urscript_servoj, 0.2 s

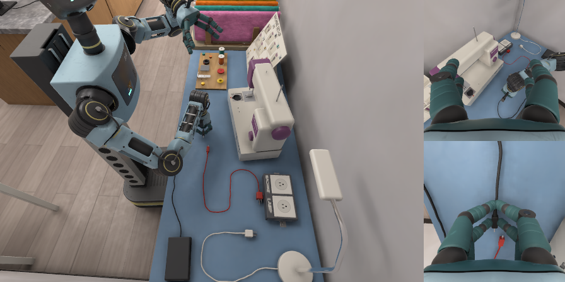R joints 44 19 -69 102 47 -99 69, 385 -16 34, 2 1 -100, 100 4 2, 0, tips 19 -2 130, 19 7 131, -19 12 131, -19 -10 131. L joints 59 48 -19 138 -100 83 -66, 416 88 448, 57 -65 -50, -76 -65 -2, 112, tips 19 66 131, 19 -66 131, -19 -66 131, -19 66 131. Torso joints 671. Base. Camera 429 -621 867, 0 54 -84, 100 -3 -2
servoj([0.7616, 0.3250, -1.2083, 1.7826, 0.8130, -1.7309, 1.2050]) # right
rq_move(255) # right
set_thumb([0.019, -0.002, 0.130]) # right
set_index([0.019, 0.007, 0.131]) # right
set_middle([-0.019, 0.012, 0.131]) # right
set_ring([-0.019, -0.010, 0.131]) # right
servoj([1.0270, 0.8323, -0.3338, 2.4033, -1.7399, 1.4507, -1.1499]) # left
rq_move(0) # left
set_thumb([0.019, 0.066, 0.131]) # left
set_index([0.019, -0.066, 0.131]) # left
set_middle([-0.019, -0.066, 0.131]) # left
set_ring([-0.019, 0.066, 0.131]) # left
set_torso([0.671])
set_base([0.000, 0.000, 0.0000])

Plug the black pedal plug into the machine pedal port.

servoj([0.8025, 0.4200, -1.2344, 1.8899, 0.8015, -1.6530, 1.0030]) # right
set_thumb([0.019, 0.033, 0.100]) # right
set_index([0.019, -0.040, 0.082]) # right
set_middle([-0.019, -0.036, 0.085]) # right
set_ring([-0.019, 0.036, 0.085]) # right
servoj([1.0272, 0.8321, -0.3347, 2.4039, -1.7409, 1.4508, -1.1492]) # left
set_base([0.000, 0.000, 0.0001])
